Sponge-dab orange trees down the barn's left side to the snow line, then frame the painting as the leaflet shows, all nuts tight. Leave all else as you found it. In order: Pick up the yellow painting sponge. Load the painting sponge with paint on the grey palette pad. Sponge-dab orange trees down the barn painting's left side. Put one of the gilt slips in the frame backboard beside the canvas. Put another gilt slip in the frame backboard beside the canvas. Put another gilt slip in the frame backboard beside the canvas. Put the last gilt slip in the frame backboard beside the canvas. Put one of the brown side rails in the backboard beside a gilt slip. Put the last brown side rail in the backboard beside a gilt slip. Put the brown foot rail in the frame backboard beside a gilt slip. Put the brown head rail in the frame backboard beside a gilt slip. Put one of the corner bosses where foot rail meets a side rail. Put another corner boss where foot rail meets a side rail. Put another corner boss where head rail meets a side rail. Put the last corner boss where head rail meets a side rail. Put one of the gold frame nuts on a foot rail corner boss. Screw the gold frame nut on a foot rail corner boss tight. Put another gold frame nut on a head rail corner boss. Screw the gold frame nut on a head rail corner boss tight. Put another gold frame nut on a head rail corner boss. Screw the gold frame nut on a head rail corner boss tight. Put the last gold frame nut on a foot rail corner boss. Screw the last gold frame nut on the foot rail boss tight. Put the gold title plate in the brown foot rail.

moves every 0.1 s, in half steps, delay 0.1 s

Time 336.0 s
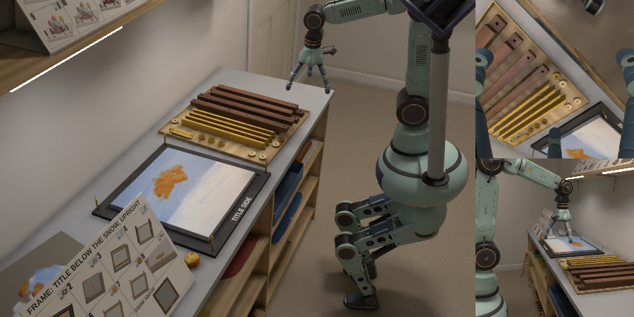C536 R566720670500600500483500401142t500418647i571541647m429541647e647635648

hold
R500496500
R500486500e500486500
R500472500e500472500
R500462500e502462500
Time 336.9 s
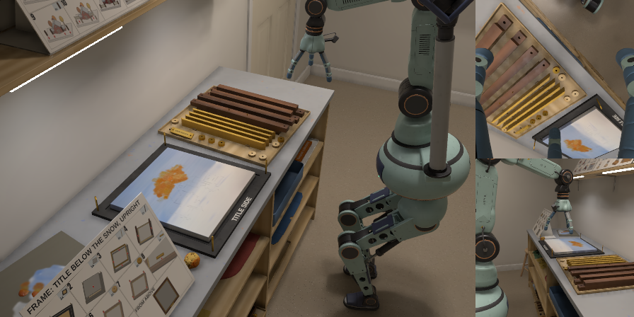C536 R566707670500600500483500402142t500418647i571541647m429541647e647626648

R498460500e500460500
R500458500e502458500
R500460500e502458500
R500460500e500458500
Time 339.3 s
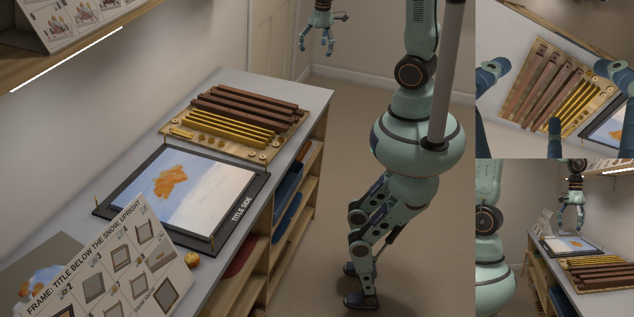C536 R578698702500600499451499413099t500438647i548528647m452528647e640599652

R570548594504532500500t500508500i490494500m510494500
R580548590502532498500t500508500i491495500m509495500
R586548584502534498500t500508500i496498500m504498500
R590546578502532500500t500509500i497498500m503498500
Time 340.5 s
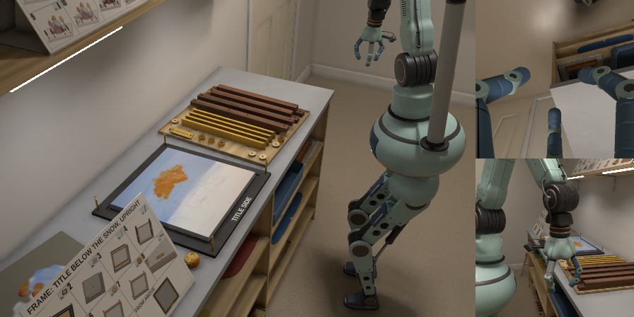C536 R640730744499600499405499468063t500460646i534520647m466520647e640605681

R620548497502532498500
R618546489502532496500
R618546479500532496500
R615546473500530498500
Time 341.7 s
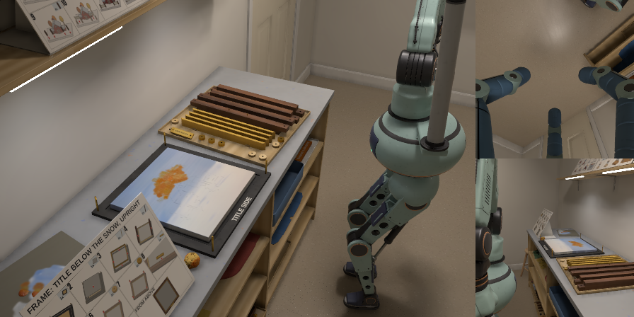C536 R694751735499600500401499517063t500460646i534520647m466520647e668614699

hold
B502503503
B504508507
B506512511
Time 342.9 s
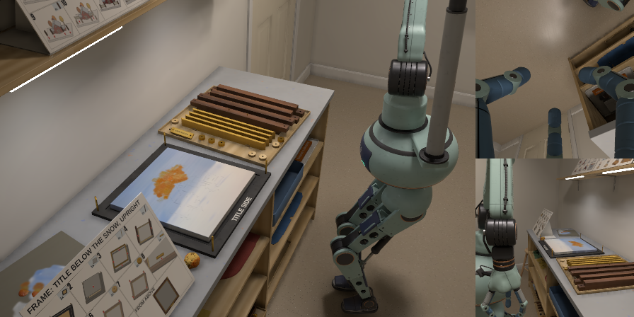C536 R668751720500600500400500503063t500460646i534520647m466520647e649614682

B518537533
B518537533
B519538534
B518537533
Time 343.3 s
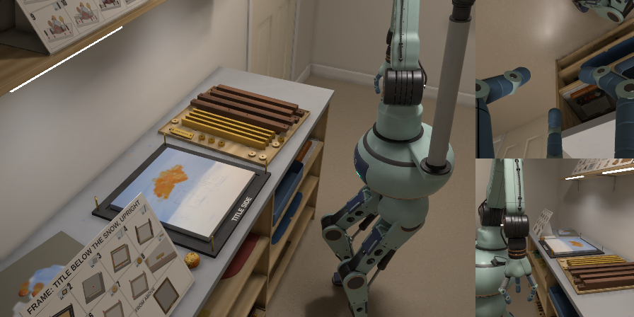C536 R650751706500600500400500493063t500460646i534520647m466520647e635614667

B518536532
B517534531
B516532528
B515530526
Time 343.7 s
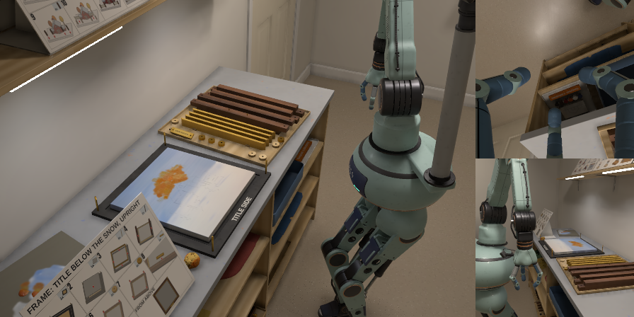C536 R634751692500600500401500483063t500460646i534520647m466520647e623614650

B513526523
B511523521
B510519518
B508516514
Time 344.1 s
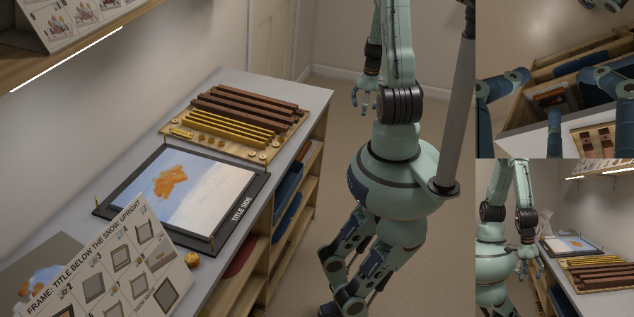C536 R623751679500600500403500475063t500460646i534520647m466520647e614614635

B506512510
B504507506
B502503503
B504503505
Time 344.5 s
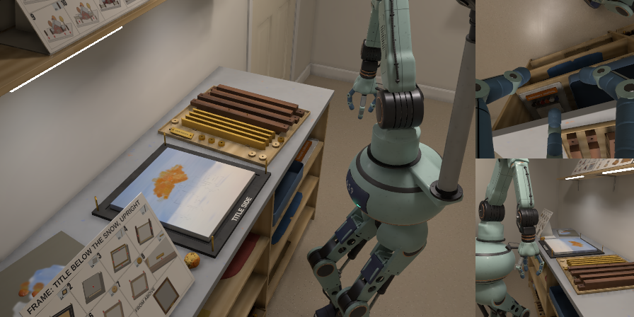C536 R620751675500600500404500473063t500460646i534520647m466520647e613614632

B510507511
B518514518
B526520525
B532525531
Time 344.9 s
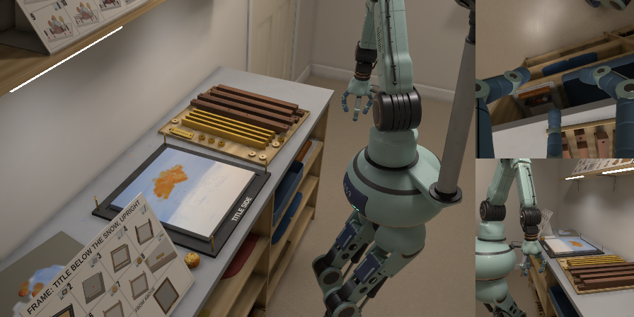C536 R610751669499600500405499468063t500460646i534520647m466520647e604614624

B537530537
B540533541
B542535544
B544536546
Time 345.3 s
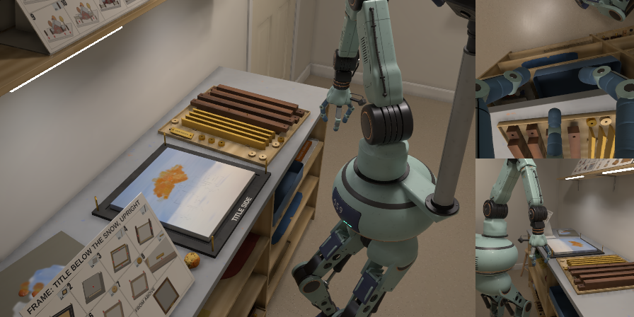C536 R589751651500600500409500459063t500460646i534520647m466520647e591614609

B546537547
B545536546
B543536545
B539532541
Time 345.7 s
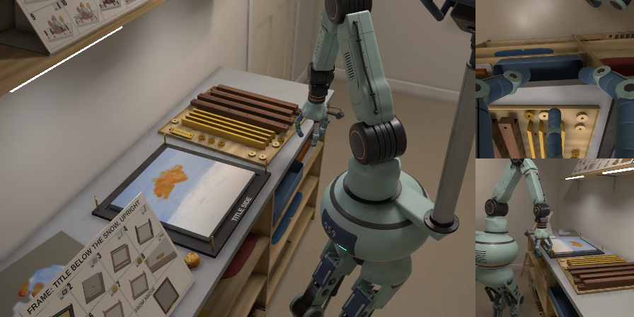C536 R564751625500600500416500446063t500460646i534520647m466520647e572614584

B536529537
B531525531
B525520525
B518514519
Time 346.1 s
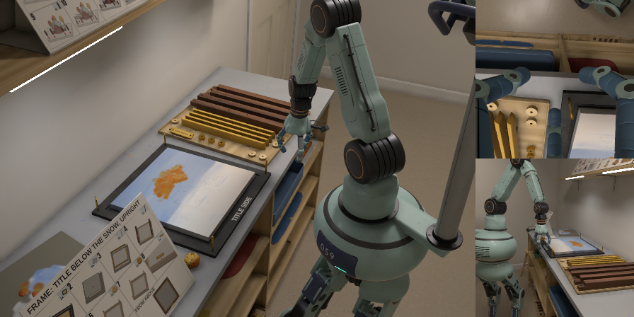C536 R549751603500600500422500437063t500460646i534520647m466520647e560614561

B511508512
B505503505
R501502504500500500500 B507502506
R501500502 B516503514
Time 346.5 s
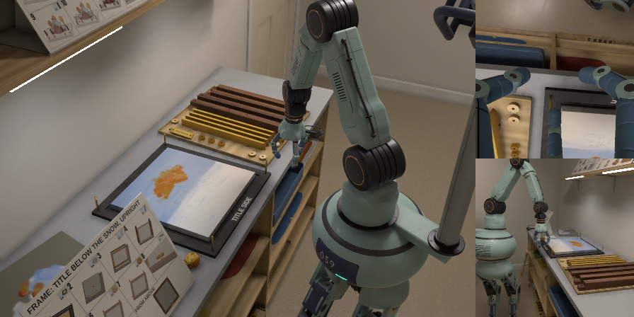C536 R544751597500600500424500435063t500460646i534520647m466520647e557614554

B528506524
B539509533
B548512540
B554514546
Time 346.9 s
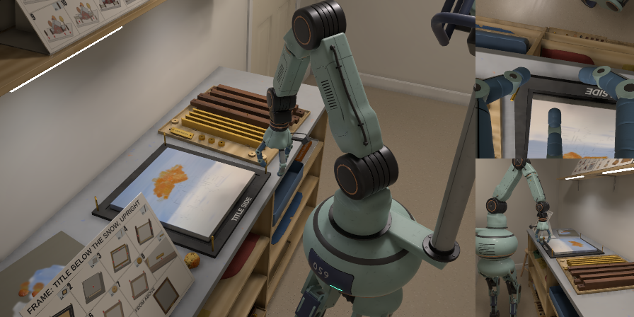C536 R529751582500600500430500429063t500460646i534520647m466520647e547614542

B560515551
B563516554
B562516553
B560516552
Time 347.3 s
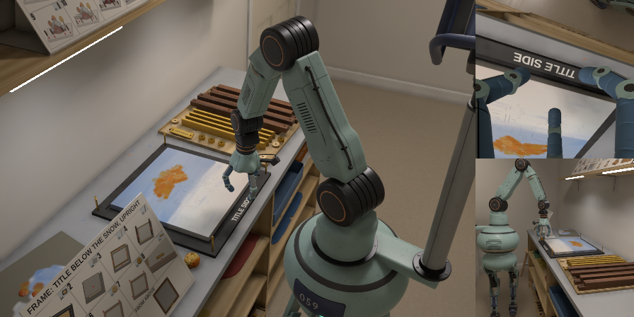C536 R503751549500600500442500418063t500460646i534520647m466520647e527614514

B557515550
B553513546
B545511539
B537509532
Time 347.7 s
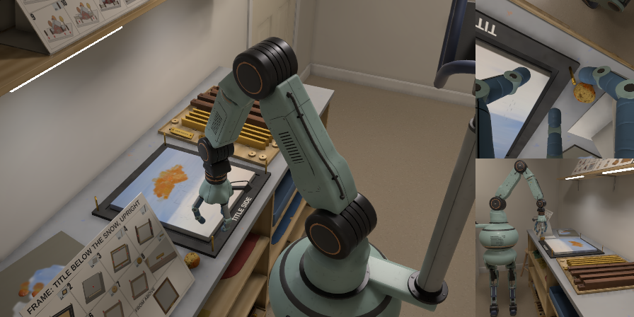C536 R484751515500600500455500411063t500460646i534520647m466520647e512614484

B526506523
B515503514
hold
hold
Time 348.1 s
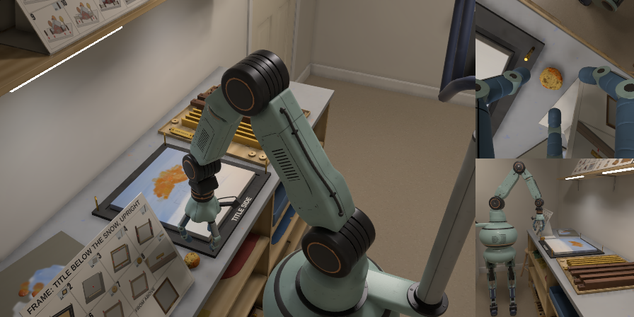C536 R477751501500600500460500408063t500460646i534520647m466520647e507614468

hold
hold
hold
hold
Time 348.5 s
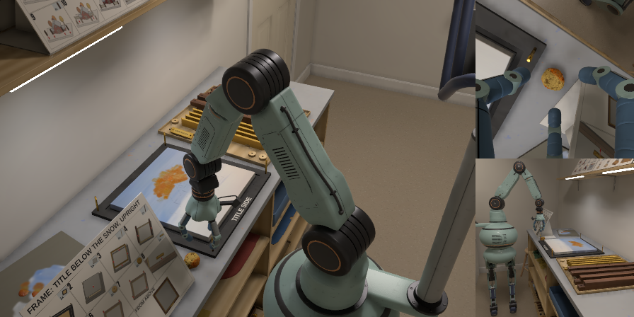C536 R477751502500600500460500408063t500460646i534520647m466520647e507614468

hold
hold
E492499
E473498
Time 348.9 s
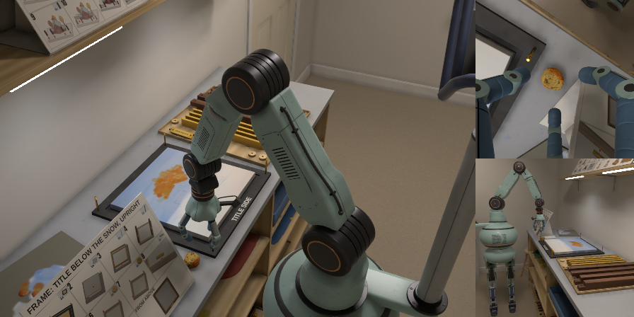C536 R477751502500600500460500408063t500460646i534520647m466520647e507614468

E446495
E416493
E389490
E366488
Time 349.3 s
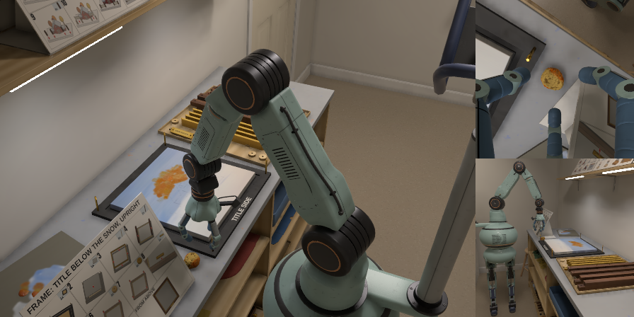C536 R477751502500600500460500408063t500460646i534520647m466520647e507614468

E350487
E339486
E336486
E340486
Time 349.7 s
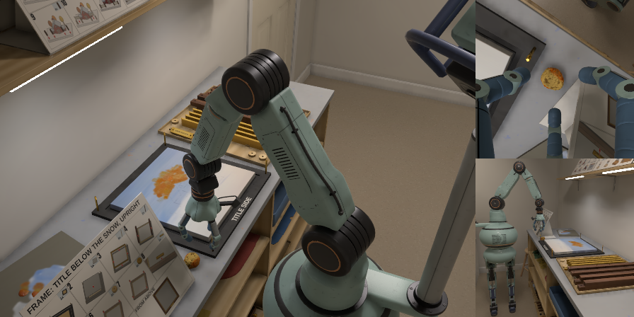C536 R477751502500600500460500408063t500460646i534520647m466520647e507614468

E350487
E367488
E391490
E419493
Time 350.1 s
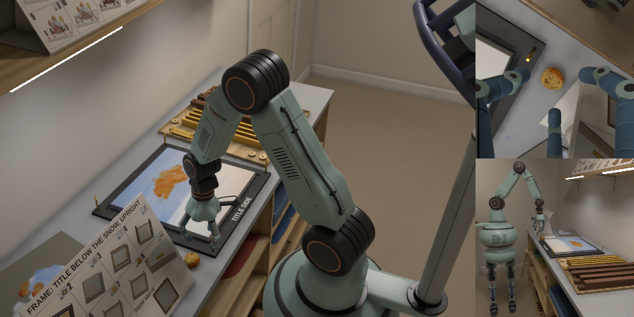C536 R477751502500600500460500408063t500460646i534520647m466520647e507614468

E451496
hold
hold
hold
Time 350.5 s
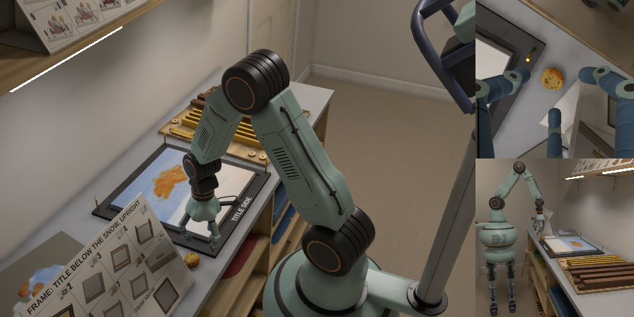C536 R477751502500600500460500408063t500460646i534520647m466520647e507614468

hold
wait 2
R480520501500510500500
R462544500500520500500
R454570499500522500500
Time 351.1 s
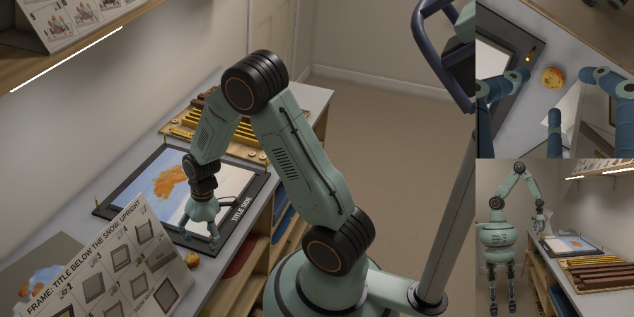C536 R476753502500600500457500410063t500460646i534520647m466520647e505615469

R458588502500520500500
R476578501500512500500
R493556499501504502500
R500528500
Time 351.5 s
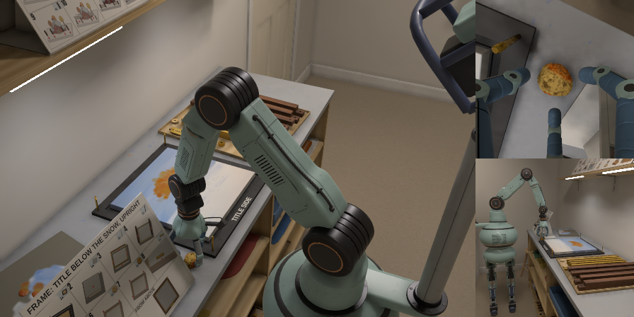C536 R468769502501600500445500416063t500460646i534520647m466520647e492628475

R500508500
hold
hold
R500502500t500505500i495497500m505497500
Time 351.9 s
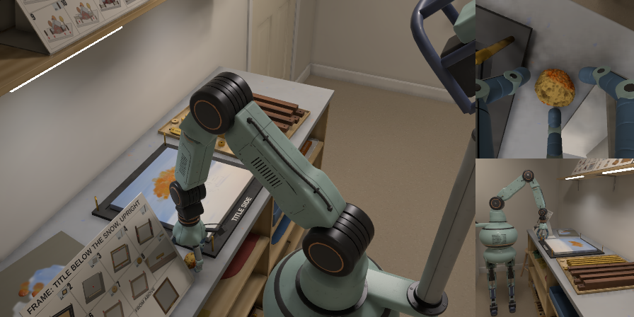C536 R468773502500600500445500416063t500460646i534520647m466520647e490631476

R500504500t500512500i489494500m511494500
Rt500511500i489494500m511494500
Rt500512500i489494500m511494500
Rt500509501
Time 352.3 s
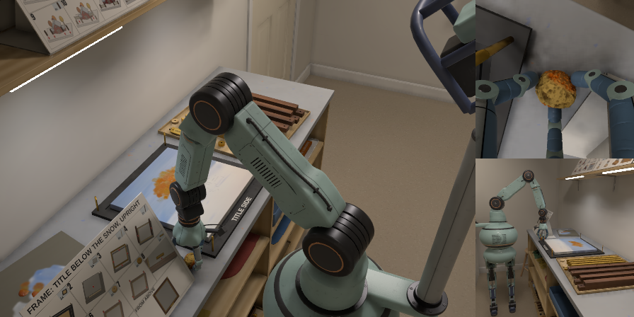C536 R468774502500600500445500416041t500471646i525514647m475514647e490631476

Rt500509497i487492495m513493495
Rt500519491i475485486m525486486
Rt500525486i469482479m531482479
Rt500521490i475486483m525485483
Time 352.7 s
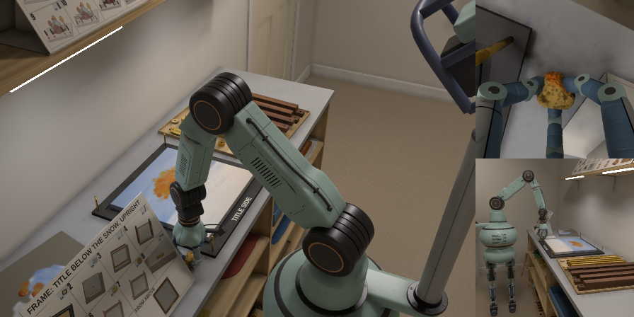C536 R468774502500600500445500416013t500483643i512506643m488507643e490631476

Rt500516492m520488486
Rt500514493i480490487m519489488
Rt500513494i482491489m517490490
Rt500512495i483492491m515491491
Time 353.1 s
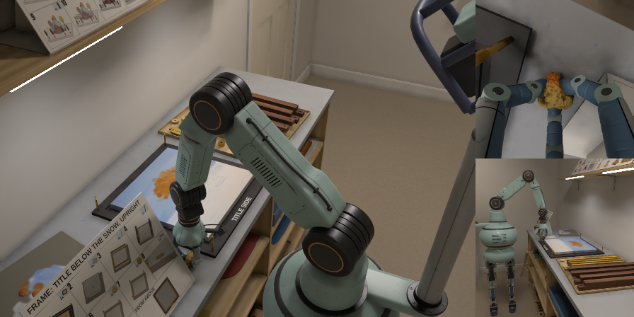C536 R468774502500600500445500416009t500486643i511505642m490505643e490631476

Rt500511495i485493492m514492492
Rt500509496i487494494m512494494
Rt500506498i491496496m508496496
R500496500t500502499i495498498m504498498
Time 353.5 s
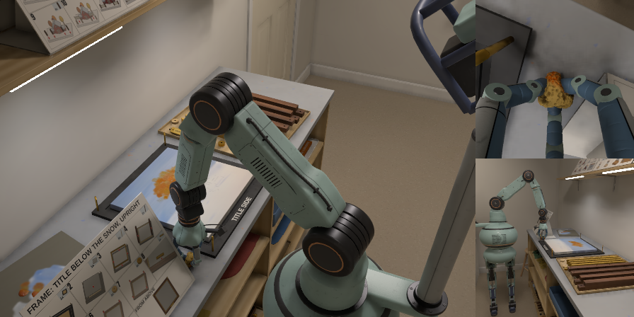C536 R468774502500600500445500416011t500485644i512506644m489506644e490631476

R500474500t500502500i496498499m502499499
R499448503t500501500i497499500m502499500
R491424518t500501500i498499500m502499500
R481410542m502499499
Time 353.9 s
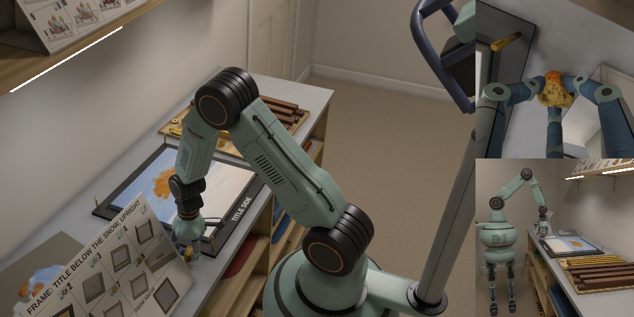C536 R467763503500600500445500416019t500481647i515508647m485509647e496624473

R468418569
R461434584i497499498m503498499
R465454575t500502499m503498499
R474470554
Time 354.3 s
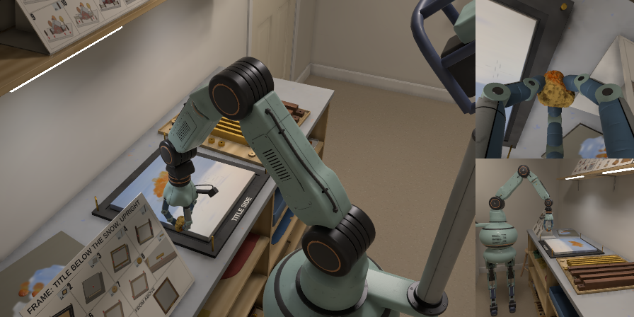C536 R460749518500600500445500416022t500481647i516509647m484509647e500621475

R486484525i497498499m503498499
hold
R500500500i497498499
hold
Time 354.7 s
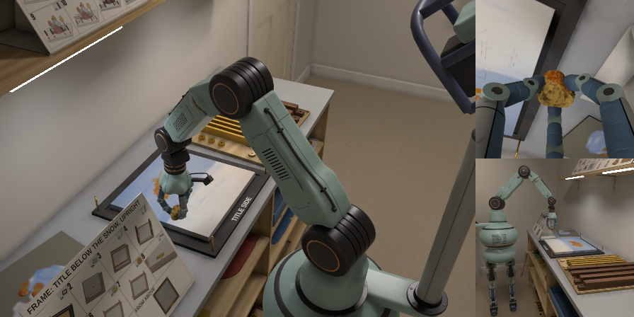C536 R458746523500600500445500416023t500480647i517510648m483510648e500623477

hold
B500495497
B499487494
B499481492
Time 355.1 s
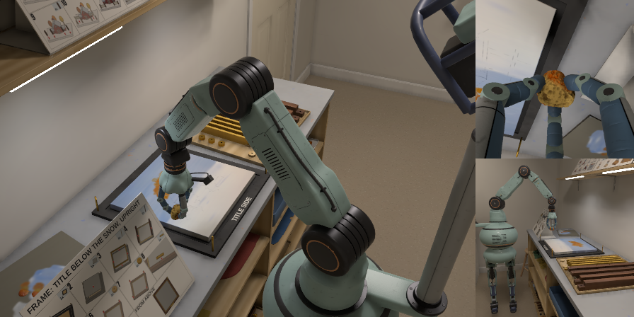C536 R457746523500600500445500417023t500480647i517510648m483510648e500623478

B500481492
B500487494
hold
hold
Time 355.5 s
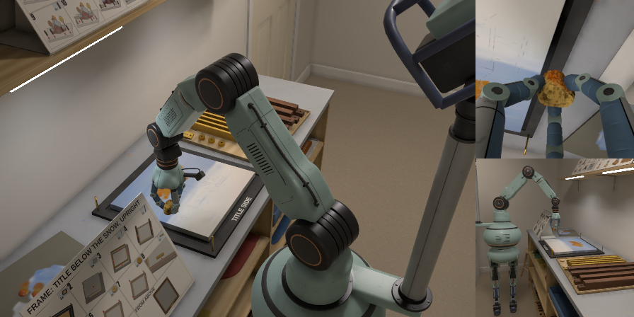C536 R452746529500600500443500418023t500480647i517510648m483510648e494623482

Ri497498499
hold
hold
hold
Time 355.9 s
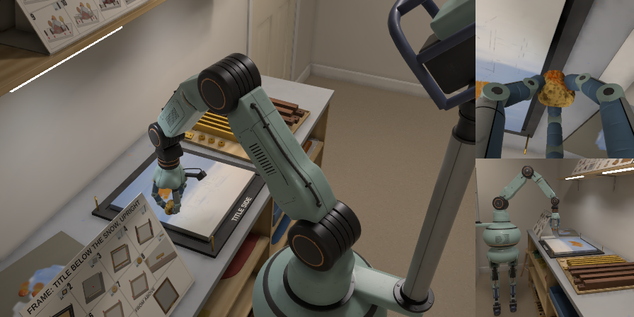C536 R453746528500600500443500418024t500480647i518510648m483510648e494623482

hold
R476500507
R445500512
R413500521500498500500
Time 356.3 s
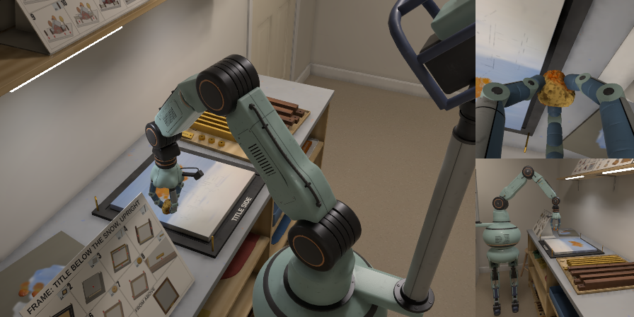C536 R449746529500600500443500418024t500480647i518510648m483510648e493623482

R389500523
R376502517500498500500
R370502502
R375502478499498503500
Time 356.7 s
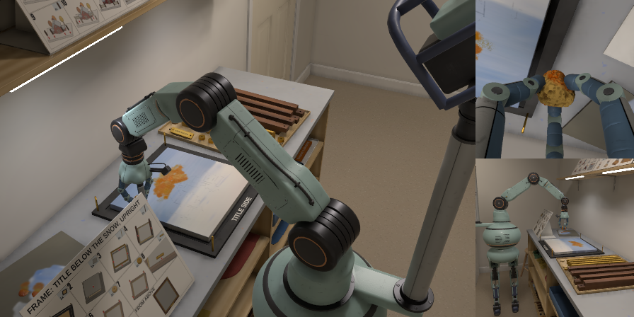C536 R424746533501600500444501417024t500480647i518510648m483510648e482636486

R382502454
R392502430501498502500
R406502411
R418504395
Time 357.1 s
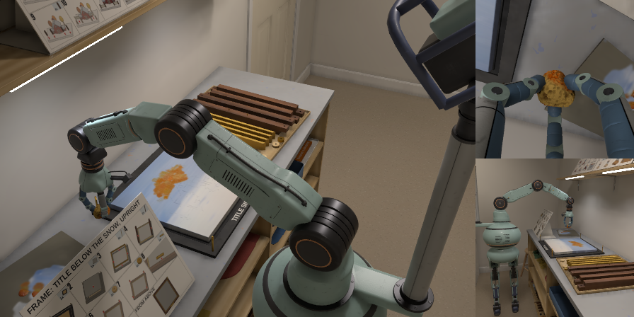C536 R400746522501600500445501416024t500480647i518510648m483510648e470650482

R430504388499500503500
R435502385
R436504387
R438504390
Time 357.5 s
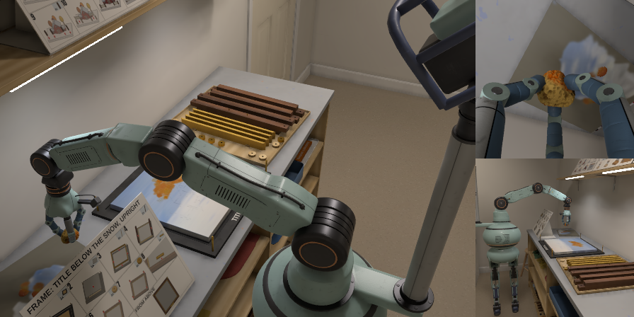C536 R384747497500600500445501416024t500480647i518510648m483510648e462656470

R440504394
R452502415
R468502442
R483502470
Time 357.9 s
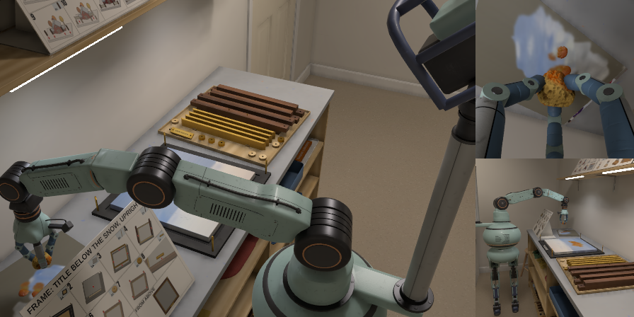C536 R372748476500600501445501416024t500480647i518510648m483510648e456666460

hold
hold
hold
hold
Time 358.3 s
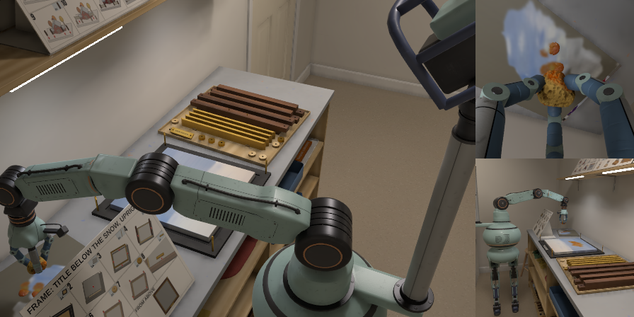C536 R371748474500600500445500416024t500480647i518510648m483510648e455669458

R507520501
R514544501
R521568500
R522586502
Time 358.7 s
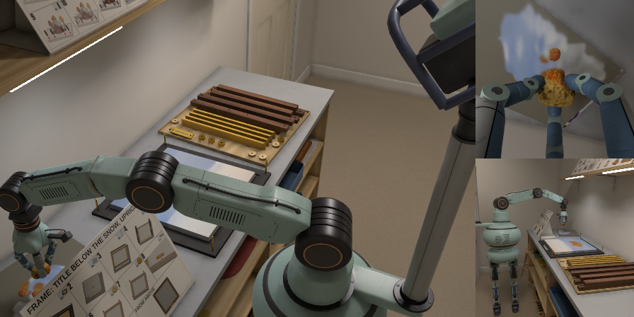C536 R373755474500600500445500416024t500480647i518510648m483510648e455668458

R514580501
R504562500
R502546499
R502532499
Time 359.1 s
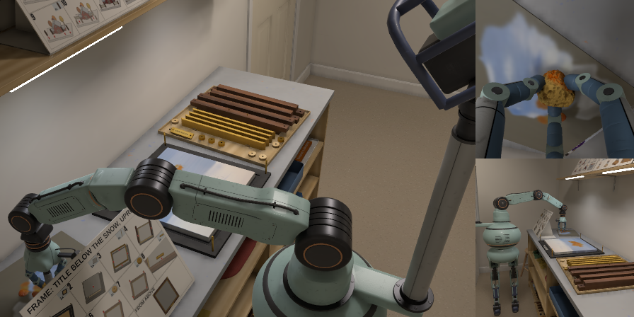C536 R376771474500600500445500416024t500480647i518510648m483510648e454673458

R500518500
Rt500502500
hold
hold
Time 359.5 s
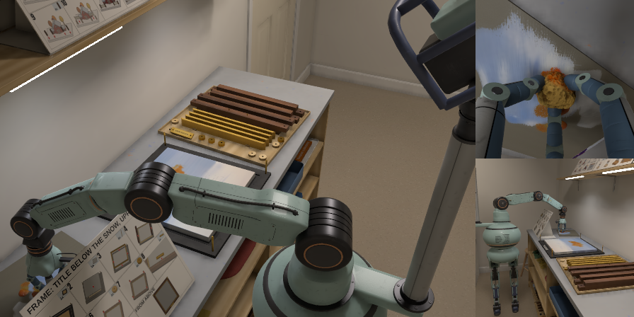C536 R376773474500600500445500416023t500480647i517510648m483510647e454675458

R500478500
R501450502
R505420509
R512402521
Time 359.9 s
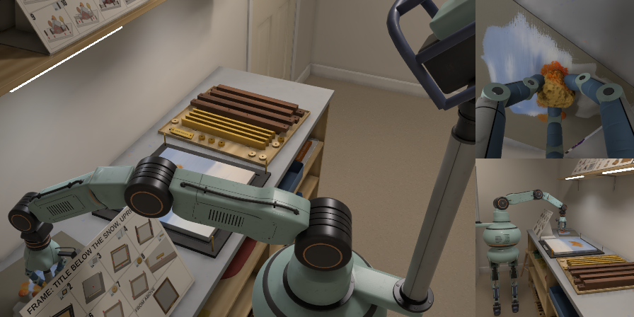C536 R376766475500600500445500416024t500479648i518510648m483510648e454671458

R528420553
R545448587
R554470605
R557480610
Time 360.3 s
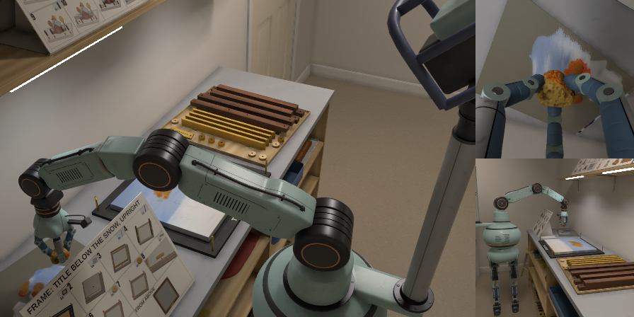C536 R383751489499600500445500416024t500479648i518510648m483510648e460657463

R559486609
R561486608
R565488608
R568488604
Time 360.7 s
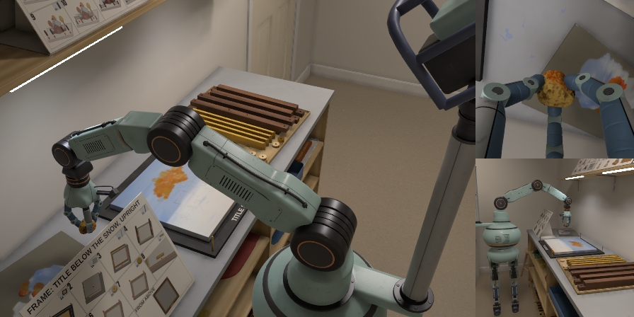C536 R397747513499600499445499416024t500479648i518510648m483510648e467650475

R571488602
R574490599
R579492596
R580492593
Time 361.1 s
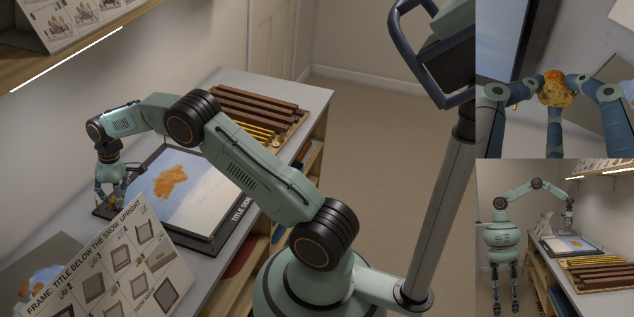C536 R413745536499600499445499416024t500479648i518510648m483510648e475646486

R580494590
R578494585
R562496566
R543498547
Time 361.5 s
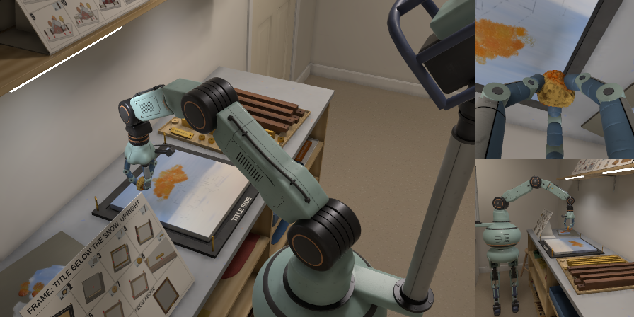C536 R430744554499600499445499416024t500479648i518510648m483510648e483644497

R521498525
hold
hold
R499500498
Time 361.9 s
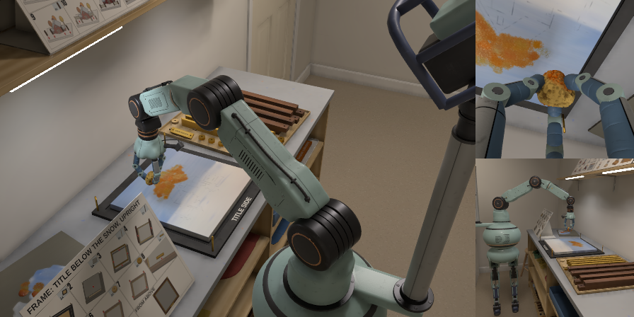C536 R434743559500600500445500416024t500479648i518510648m483510648e486644500

R500504500
R501518502
R502536503500502500500
R501556506
